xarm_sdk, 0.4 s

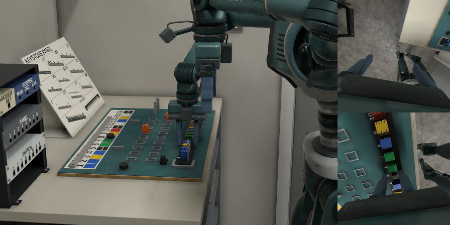R 390 -168 916, 1 -1 -100, -100 -1 -1, 35. L 292 297 1181, 0 0 -100, 0 -100 0, 110. Base. Camera 216 1381 1487, 14 -95 -30, -99 -14 -2
right.set_servo_cartesian([389.6, -167.7, 915.7, -179.5, -0.3, -89.7])
right.set_gripper_position(270)
left.set_servo_cartesian([292.2, 297.2, 1180.5, 180.0, 0.0, 0.1])
left.set_gripper_position(850)
base.move(0.0, 0.0, 0.0)

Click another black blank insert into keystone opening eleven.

right.set_servo_cartesian([391.2, -164.8, 946.5, -179.7, -0.2, -85.7])
left.set_servo_cartesian([292.1, 297.3, 1180.5, 180.0, 0.0, 0.1])
base.move(0.0, -0.1, 0.0)
